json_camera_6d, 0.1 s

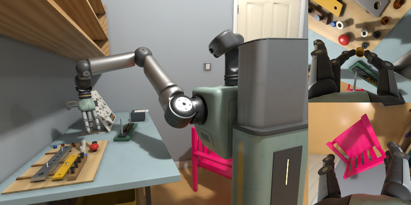R 636 -17 1200, 6 99 15, -96 10 -26, 126, tips 0 -75 145, 23 74 147, 0 74 147, -23 74 147. L -327 125 784, 9 99 10, -57 -3 82, 18, tips 0 20 145, 23 -90 139, 0 -16 147, -23 -87 140. Base. Camera 338, -6 -99 -15
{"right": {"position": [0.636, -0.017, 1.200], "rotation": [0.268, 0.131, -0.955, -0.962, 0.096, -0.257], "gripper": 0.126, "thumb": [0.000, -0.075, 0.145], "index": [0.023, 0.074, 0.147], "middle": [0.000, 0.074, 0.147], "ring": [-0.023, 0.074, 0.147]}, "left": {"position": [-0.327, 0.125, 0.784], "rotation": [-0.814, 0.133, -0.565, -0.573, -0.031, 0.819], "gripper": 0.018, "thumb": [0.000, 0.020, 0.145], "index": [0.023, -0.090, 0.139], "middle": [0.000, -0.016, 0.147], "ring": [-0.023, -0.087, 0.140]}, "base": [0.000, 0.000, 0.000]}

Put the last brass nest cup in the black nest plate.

{"right": {"position": [0.637, -0.017, 1.199], "rotation": [0.268, 0.132, -0.954, -0.962, 0.094, -0.257], "gripper": 0.126, "thumb": [0.000, -0.075, 0.145], "index": [0.023, 0.074, 0.147], "middle": [0.000, 0.074, 0.147], "ring": [-0.023, 0.074, 0.147]}, "left": {"position": [-0.301, 0.101, 0.811], "rotation": [-0.707, 0.152, -0.690, -0.700, -0.012, 0.714], "gripper": 0.003, "thumb": [0.000, 0.015, 0.143], "index": [0.023, -0.094, 0.136], "middle": [0.000, -0.009, 0.144], "ring": [-0.023, -0.087, 0.140]}, "base": [0.000, 0.000, 0.000]}
